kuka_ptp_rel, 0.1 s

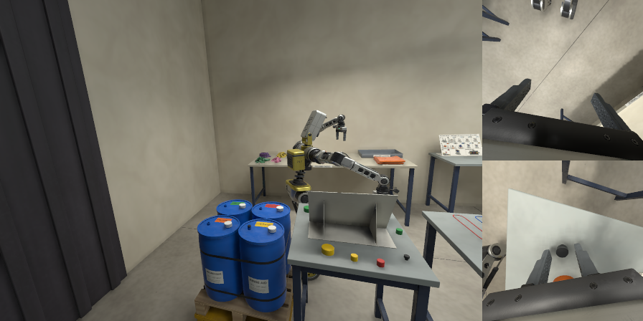R joints 35 103 -68 74 -69 63 -33, 239 -669 30, 0 0 -100, 2 -100 0, 42. L joints 122 28 -88 69 -68 115 -133, 470 168 385, 0 0 -100, 0 100 0, 110. Torso joints 415. Base. Camera -784 -1849 712, 12 97 -21, 99 -13 -8

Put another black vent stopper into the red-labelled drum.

R: PTP_REL {A1 0.00, A2 -0.02, A3 -0.05, A4 -0.01, A5 -0.01, A6 -0.05, A7 0.01}
